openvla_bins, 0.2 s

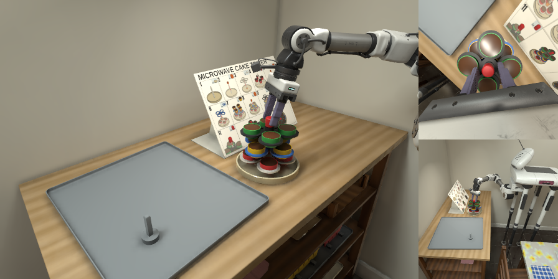R 179 -62 798, -22 89 41, -18 -45 88, 42. Base. Camera 482, -4 -89 -46

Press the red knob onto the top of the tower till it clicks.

130 115 122 128 128 128 97 128 128 128
